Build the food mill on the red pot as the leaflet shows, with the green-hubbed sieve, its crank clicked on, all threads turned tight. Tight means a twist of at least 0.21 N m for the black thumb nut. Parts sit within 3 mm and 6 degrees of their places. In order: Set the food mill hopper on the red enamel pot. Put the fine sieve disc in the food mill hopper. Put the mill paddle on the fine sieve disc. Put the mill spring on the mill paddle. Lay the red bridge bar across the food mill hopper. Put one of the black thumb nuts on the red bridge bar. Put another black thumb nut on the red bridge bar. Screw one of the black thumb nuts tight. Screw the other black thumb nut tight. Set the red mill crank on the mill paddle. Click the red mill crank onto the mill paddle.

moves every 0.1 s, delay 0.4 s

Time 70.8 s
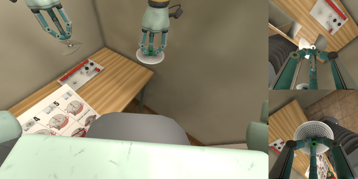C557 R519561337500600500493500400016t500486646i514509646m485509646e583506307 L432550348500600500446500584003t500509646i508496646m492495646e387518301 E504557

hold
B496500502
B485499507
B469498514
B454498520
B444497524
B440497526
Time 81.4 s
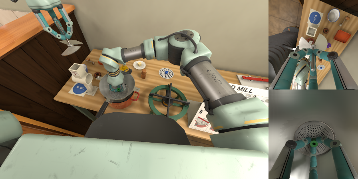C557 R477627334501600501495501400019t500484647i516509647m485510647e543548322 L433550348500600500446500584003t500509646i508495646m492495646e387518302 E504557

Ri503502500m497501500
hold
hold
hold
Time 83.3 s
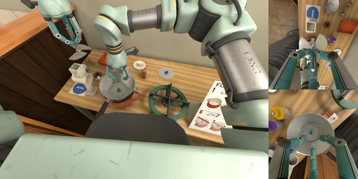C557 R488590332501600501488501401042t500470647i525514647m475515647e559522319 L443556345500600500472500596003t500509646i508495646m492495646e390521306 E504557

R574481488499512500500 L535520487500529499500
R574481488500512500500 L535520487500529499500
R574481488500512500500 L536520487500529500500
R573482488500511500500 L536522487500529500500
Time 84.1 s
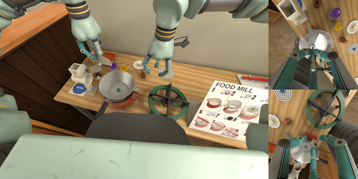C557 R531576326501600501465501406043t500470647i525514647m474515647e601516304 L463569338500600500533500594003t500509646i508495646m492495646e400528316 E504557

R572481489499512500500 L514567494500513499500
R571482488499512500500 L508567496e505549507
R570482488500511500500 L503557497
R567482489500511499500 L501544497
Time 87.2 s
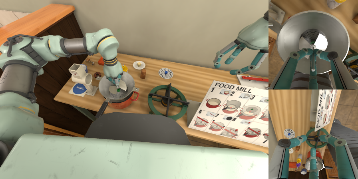C557 R589563317500600500436500423043t500470647i525514647m474515647e634519265 L476610334500600500564500577003t500509646i508495646m492495646e407553323 E504557

L499507499
L499506499
L499506499
L499504499
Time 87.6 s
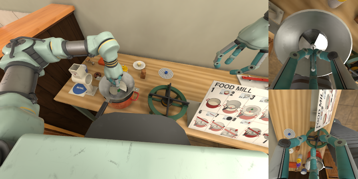C557 R589563317500600500436500423043t500470647i525514647m474515647e635519265 L476612334500600500564500577003t500509646i508495646m492495646e407555323 E504557

hold
hold
hold
L499500499t500494497i492503496m509505495
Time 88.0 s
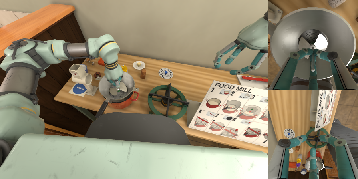C557 R589563317500600500436500423043t500470647i525514647m474515647e634519265 L476615334500600500564500577003t500509646i508495646m492495646e407556323 E504557

Lt500499499i499501499m502501499
Lt500501500i501500500m499499500
Lt500503500i502499500m498499500
Lt500504500i503498500m497498500
Lt500506500i505497500m494497500
Lt500506500i505497500
hold
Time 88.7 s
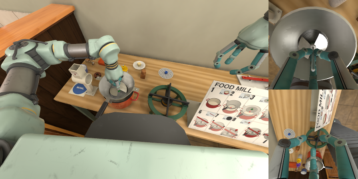C557 R589563317500600500436500423043t500470647i525514647m474515647e634519265 L476615334500600500564500577007t500511646i510495646m490494647e406557323 E504557

hold
hold
hold
hold
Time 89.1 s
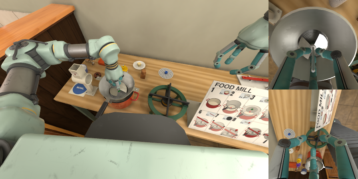C557 R589563317500600500436500423043t500470647i525514647m474515647e634519265 L476615334500600500564500577019t500517646i515492646m485491647e406557322 E504557

L499487499
L497474498
L490457498
L480446496t500505500i504497500m496498500
L465445494t500512500i510494500m490494500
L453449492
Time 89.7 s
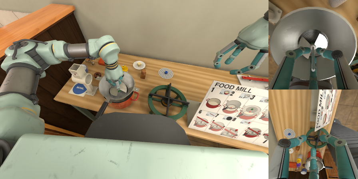C557 R589563317500600500436500423043t500470647i525514647m474515647e634519264 L476613334500600500564500577020t500518646i516491646m484491647e406555323 E504557

L442458491
L439466491
L445474492
L457481493
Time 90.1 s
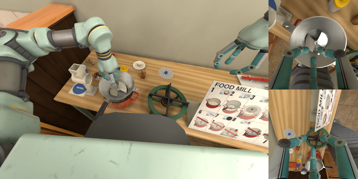C557 R589563317500600500436500423043t500470647i525514647m474515647e634519264 L468597333500600500564499577037t500528646i523487646m477487647e399545319 E504557

L473488495
hold
hold
hold
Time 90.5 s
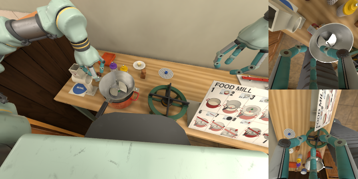C557 R589563317500600500436500423043t500470647i525514647m474515647e635519265 L451588331501600500564499577043t500530646i525485646m474485647e385539308 E504557

hold
hold
L499499498 E498500
E481497
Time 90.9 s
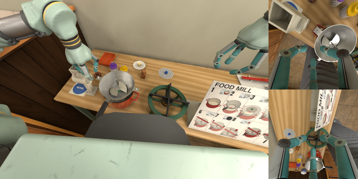C557 R589563317500600500436500423043t500470647i525514647m474515647e635519265 L448587331501600500564500577043t500530646i525485646m474485647e383538305 E504557

E452492
E420486
E402483
E407484
E433488
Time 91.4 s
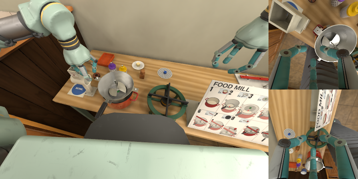C556 R584563322500600500441500419043t500470647i525514647m474515647e633519273 L442587327500600500560500580043t500530646i525485646m474485647e379538298 E500556

hold
hold
hold
hold
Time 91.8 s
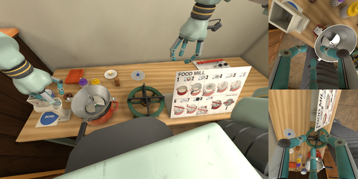C552 R546564345500600500474500403043t500470647i525514647m474515647e609520317 L411588298500600500526500596043t500530646i525485646m474485647e363539248 E479553

hold
hold
hold
B498496502
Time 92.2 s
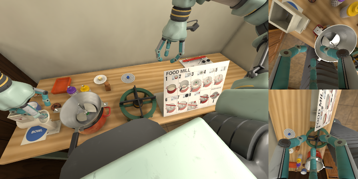C552 R540564347500600500480500402043t500470647i525514647m474515647e604520322 L408588293500600500521500598043t500530646i525485646m474485647e362540240 E476552

B493488506
B488477511
B482466516
B478456520
B474449524
B471443527
B469439529
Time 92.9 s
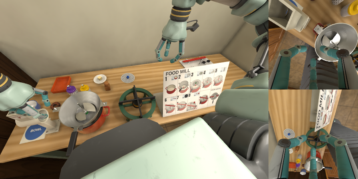C552 R540564347500600500480500402043t500470647i525514647m474515647e609520322 L409589293501600500521500598043t500530646i525485646m474485647e367539239 E476552

B469438530
B469438530
B470440529
B472444527
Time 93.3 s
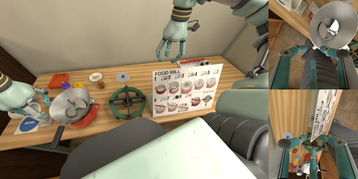C552 R540564347500600500480500402043t500470647i525514647m474515647e607520323 L408588293500600500521500598043t500530646i525485646m474485647e366539239 E476552

B475451524
B478459520
B483468516
B488478511
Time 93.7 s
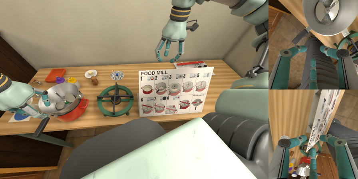C552 R539564348500600500480500402043t500470647i525514647m474515647e606520324 L408588293500600500521500598043t500530646i525485646m474485647e365540239 E476552

B494489506
B497493503
B495489505
B489478511
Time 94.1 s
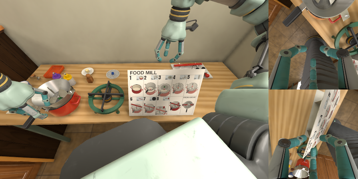C552 R539564348499600500480500402043t500470647i525514647m474515647e602520323 L407588293500600500521500598043t500530646i525485646m474485647e361540240 E476552

B483466517
B479455521
B475447525
B472442528
